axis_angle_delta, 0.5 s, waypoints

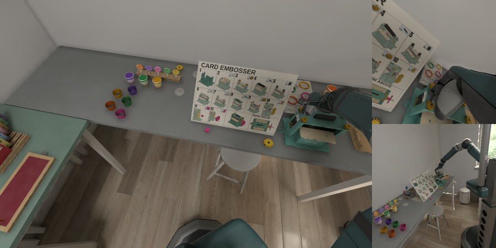R 586 402 1037, 0 0 -100, 81 58 0, 0, tips 21 44 80, 17 49 124, 6 44 75. Base. Head 64 58. Camera -30 235 1618, 23 48 -85, 90 -43 0

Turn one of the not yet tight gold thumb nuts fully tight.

position: 2.3 3.5 -1.7; rotation: 0.03 0.01 1.00 1.3; thumb: 0.0 0.0 0.0; index: 0.0 0.0 0.0; middle: 0.0 0.0 0.0
base: 0.0 0.0 0.0
head: -0.1 0.0
